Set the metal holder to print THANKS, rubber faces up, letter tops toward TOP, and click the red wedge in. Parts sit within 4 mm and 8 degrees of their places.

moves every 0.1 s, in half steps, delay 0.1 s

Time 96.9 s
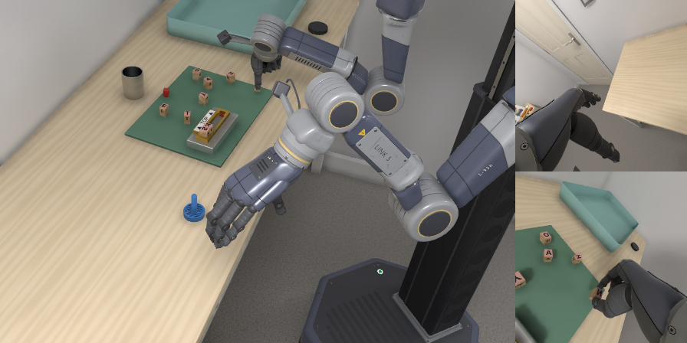C543 R515729581500600500505500600007t515530624i516559626m507544568r490540560l479540555e588705542 L508679412500600500590500544096t515512623i521394624m504394625r487393622l472396602e583685429

R442480413500424500500
R440492407500420500500m500500497l500501498
R440498407500420500500
R442498411500422502500m500501498r499501499l500501499
R449500420498432502500e486498519
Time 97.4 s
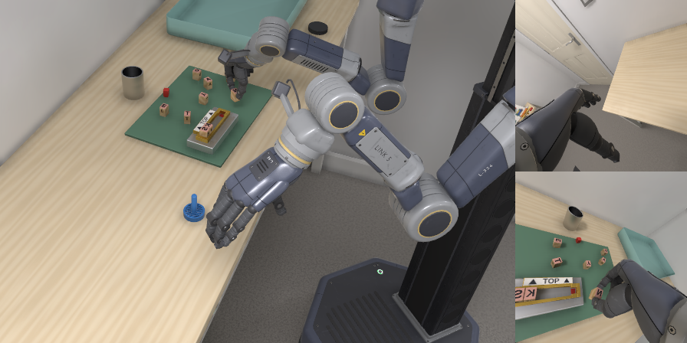C543 R500724558501600500440500580007t515530624i516559626m507544564r490541557l478541552e587705543 L508679412500600500590500544096t515512623i521394624m504394625r487393622l472396602e583685429

R456502433498442502500
R468504453500456500500r500502499
R479504466500470500500
R490502481498484502500
R497500490498492502500
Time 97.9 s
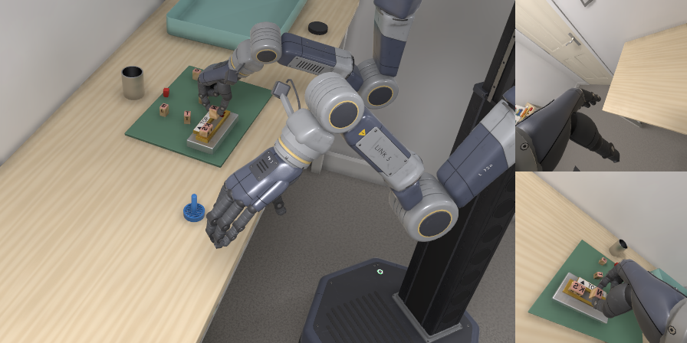C543 R489724542500600501410500544008t515530624i516559626m507545563r490542556l478542551e583704548 L508679412500600500590500544096t515512623i521394624m504394625r487393622l472396602e583685429

hold
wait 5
R502498500
hold
hold
R500504502500502502500
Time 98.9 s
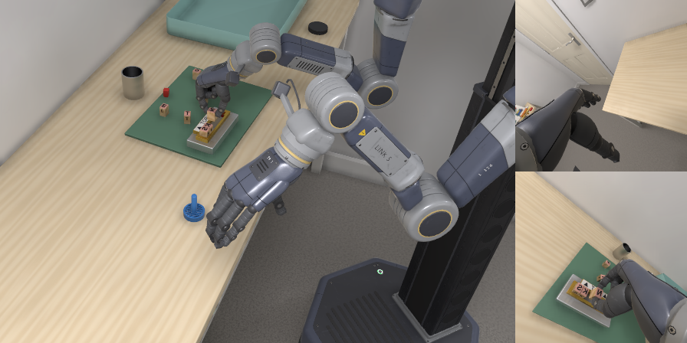C543 R488725540500600500408500539008t515530624i516559626m507545563r490543556l478542551e583704548 L508679412500600500590500544096t515512623i521394624m504394625r487393622l472396602e583685429

R500510504500504504500
R500516502500504504500
R500518498
R502518498
R502516496
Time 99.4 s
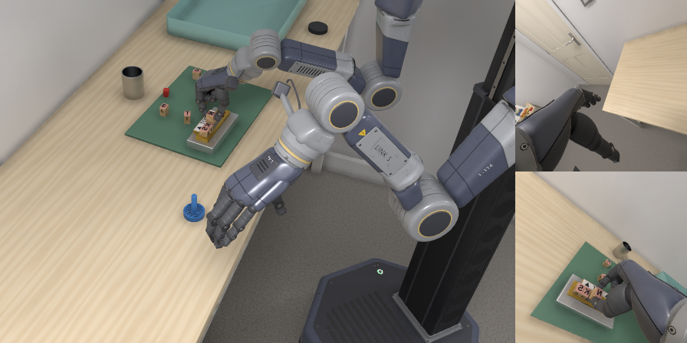C543 R487727541498600500409498541008t515530624i516559626m507545563r490543556l478542551e585704546 L508679412500600500590500544096t515512623i521394624m504394625r487393622l472396602e583685429

R502516498
R502514498
R502512500
R502508500
R502504502
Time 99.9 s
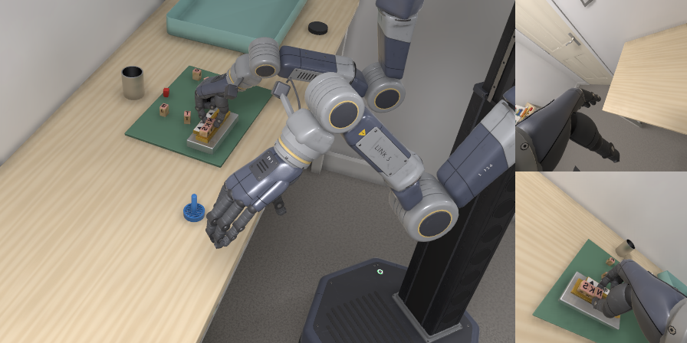C543 R487732540497600500409498541008t515530624i516559626m507545563r490543556l478542551e587704545 L508679412500600500590500544096t515512623i521394624m504394625r487393622l472396602e583685429

hold
Rt502516495
hold
Rt502512497i502489496
R502500500t501504499i501496499
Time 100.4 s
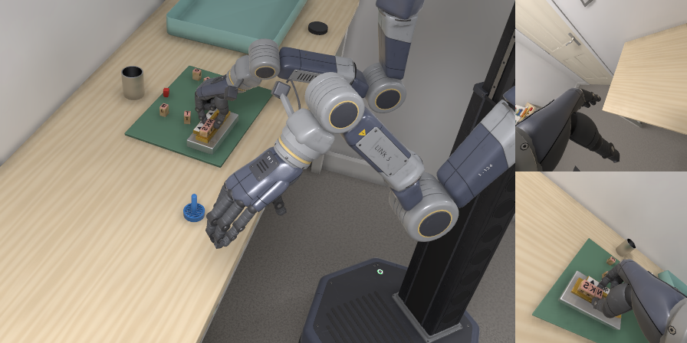C543 R487733540497600500409498541007t515530624i516559626m507545563r490543556l478542551e587704544 L508679412500600500590500544096t515512623i521394624m504394625r487393622l472396602e583685429

Rt500499500i500501500
Rt499498500i499502500
R502496500t500497500i499503500
R502488500t500496500i499504500
R502478502t500491500i500511500m500498503r500498504l500499501
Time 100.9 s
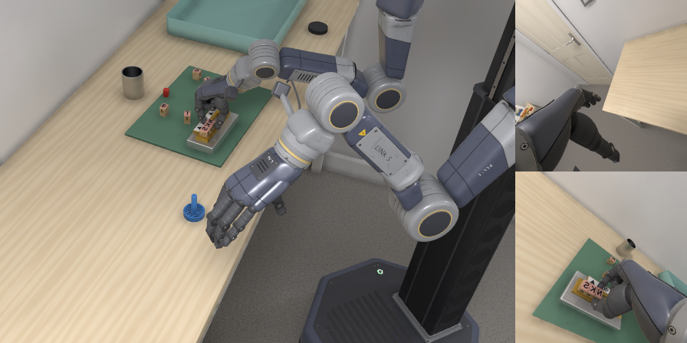C543 R487733540497600500409498541011t515527624i516562626m507545563r490543556l478542551e587704544 L508679412500600500590500544096t515512623i521394624m504394625r487393622l472396602e583685429

R501474512500504500500t500495500m500498505l501498505
R498474528500508500500i500507499m500499508r500498507l500499504
R497482558500516500500r500500504l500499503
R496492589500524498500m500501506r500500502l500500502
R493498605500530498500r500500502
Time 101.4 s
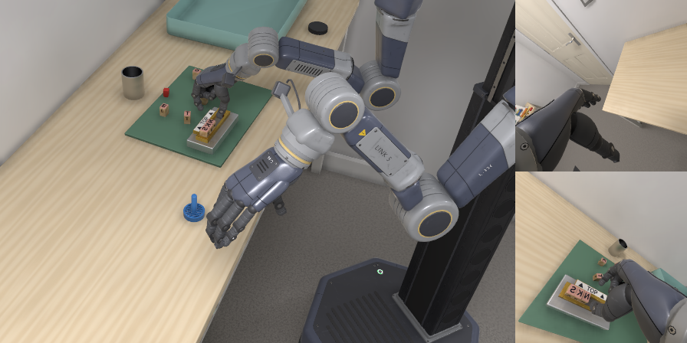C543 R487727547498600501412498547022t515521624i515572625m507543570r490541562l478540556e584704547 L508679412500600500590500544096t515512623i521394624m504394625r487393622l472396602e583685429

R491498611500532498500r500500502l501500502e475496532
R491498611500532500500r500500502e473494536
R493500609500530500500r500500502l500500502
R494506595500526498500
R495510579500522500500r500499501
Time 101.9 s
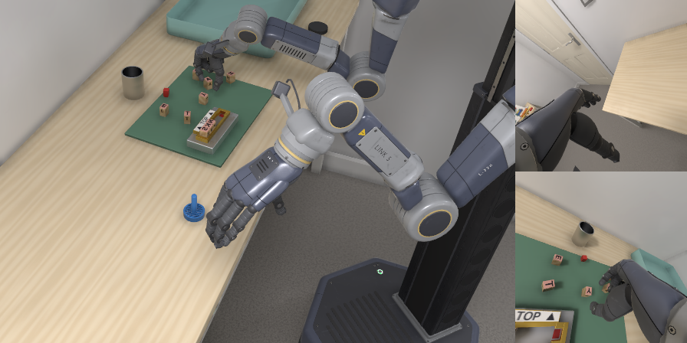C543 R484727574499600500427499569023t515521624i515573625m507544574r490541564l479540558e578703554 L508679412500600500590500544096t515512623i521394624m504394625r487393622l472396602e583685429

R497514556500516500500l501499501
R499514540500512500500
R502508522
R503502510
R502500502502502500500
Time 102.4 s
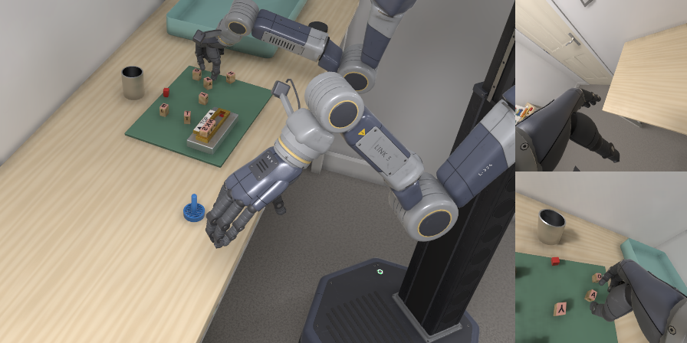C543 R483731591500600499440500580023t515521624i515573625m507544574r490540566l479539560e574702558 L508679412500600500590500544096t515512623i521394624m504394625r487393622l472396602e583685429

hold
hold
hold
hold
R502508500t500505500i500496500
R502520498498500502500
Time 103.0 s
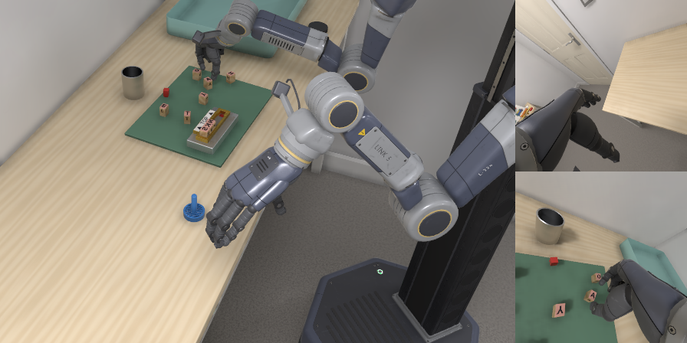C543 R483731592500600500440500580023t515521624i515573625m507544574r490540566l479539560e574702558 L508679412500600500590500544096t515512623i521394624m504394625r487393622l472396602e583685429

R504526498t500505500
R504524500t500504500i500496500
R502518500t500504500
R502512500t500504500i500496500
R502506500t500504500i500496500
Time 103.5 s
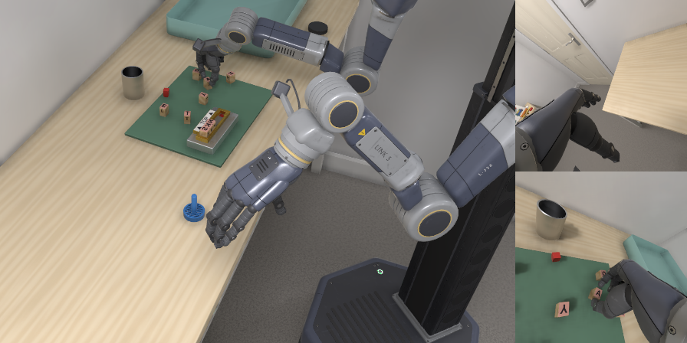C543 R483738592500600499441500580013t515528624i515567625m507544574r490540566l479539560e575702557 L508679412500600500590500544096t515512623i521394624m504394625r487393622l472396602e583685429

Rt500504500i500496500
Rt500504500i500496500
Rt500501500i499500500
R502494498t500506498i500495498r500500499l500500499
R502482498t501511497i502490497m500500497r500500497l500500498
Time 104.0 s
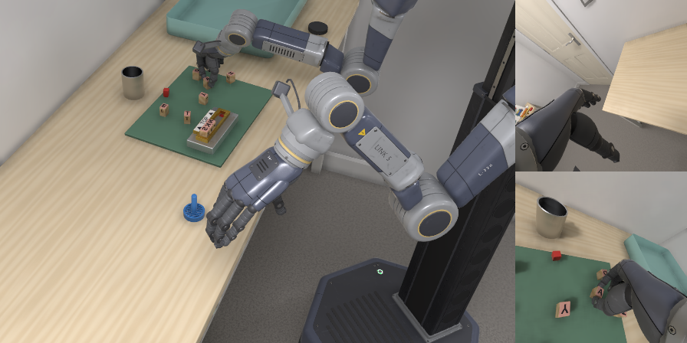C543 R483739592500600499440500580008t515531625i515564626m507544574r490540566l479539560e576702556 L508679412500600500590500544096t515512623i521394624m504394625r487393622l472396602e583685429

R504466496500498500500t501514496i502486496l501500497
R506446481500494500500t501513496m500500497r500500497
R507436461500488500500t501514496i502486496m500500497r500500497l501501497e499498508
R512448425500476500500m500500497r500500497
R517466394500466500500m500500497r500500497l500500498
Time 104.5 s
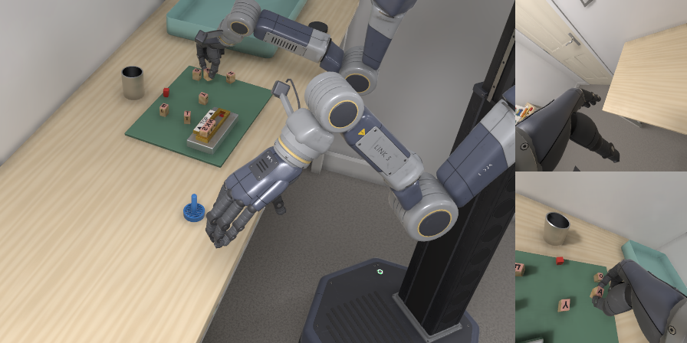C543 R483730589499600500438500578006t515533624i515563625m507544571r490540563l479539557e575702557 L508679412500600500590500544096t515512623i521394624m504394625r487393622l472396602e583685429

R520484380500462500500m500500497r500500497l500500498
R520494380500462500500
R519500390500464500500m500500497r500501498l500501498
R516502404500468500500
R512502427500476500500m500500497r500501498
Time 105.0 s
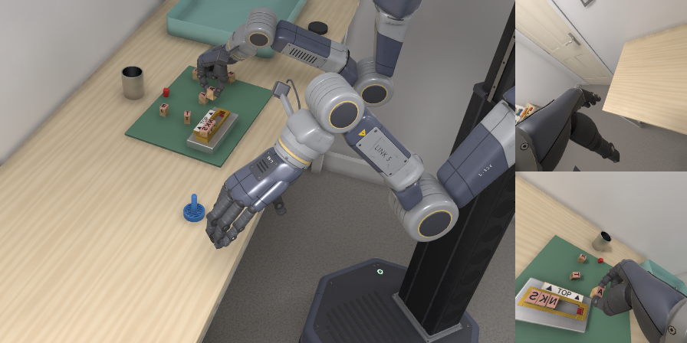C543 R488724557499600500415499552006t515533624i515563625m507544566r491540558l479540553e583704548 L508679412500600500590500544096t515512623i521394624m504394625r487393622l472396602e583685429

R510502449500484500500
R507502469498490500500m500501498r499501499l500501499
R505502486
hold
Rr500502499l500501499
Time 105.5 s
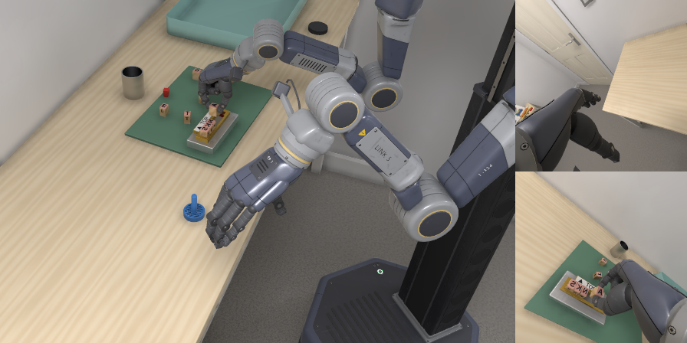C543 R489724544499600500408500539006t515533624i515563625m507545563r490541557l478541551e586704545 L508679412500600500590500544096t515512623i521394624m504394625r487393622l472396602e583685429

hold
hold
R502498500
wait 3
R502504500502500502500
R504512500
R504518498500500502500
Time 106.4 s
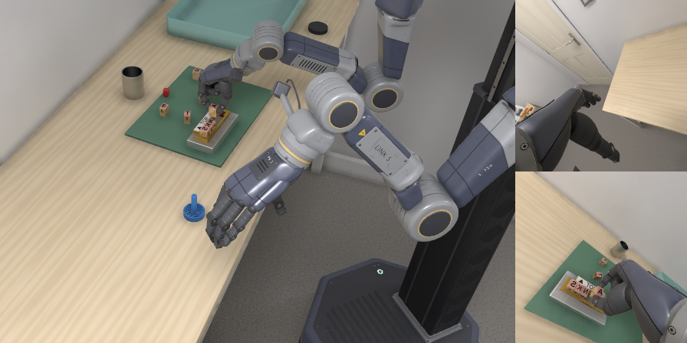C543 R489725544499600500408499539006t515533624i515563625m507545562r490543556l478542551e586704545 L508679412500600500590500544096t515512623i521394624m504394625r487393622l472396602e583685429

R504520500
R502518498
R500516496
R502516496
R502514500
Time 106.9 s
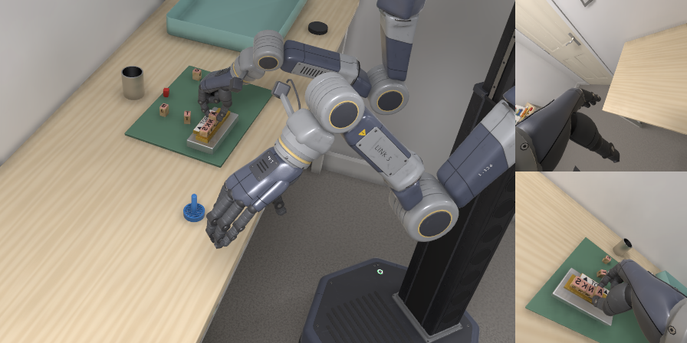C543 R489731543498600500408498539006t515533624i515563625m507545562r490543556l478542551e589704543 L508679412500600500590500544096t515512623i521394624m504394625r487393622l472396602e583685429

R502510500
R502508500
hold
hold
hold
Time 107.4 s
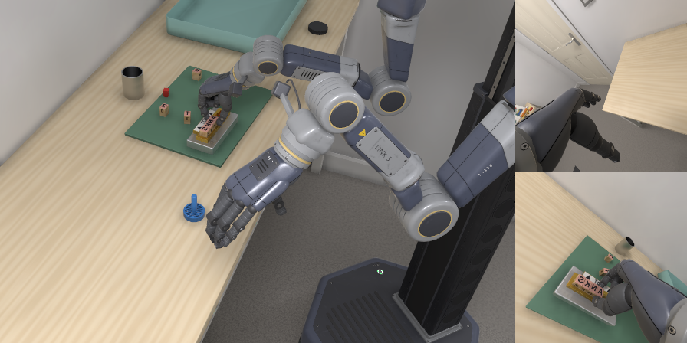C543 R489733543498600500408498539006t515533624i515563625m507545562r490543556l478542551e590704542 L508679412500600500590500544096t515512623i521394624m504394625r487393622l472396602e583685429

R502500500t500507498i501493498
Rt499500500i500499500
Rt500498500i500502500
R502498502t500497500i500503500
R502488502t500496500i500504500
R502478504t500491500i500507500m500499503r500499502l500499501
R503472516500490502500m500499506r500497503l501497503
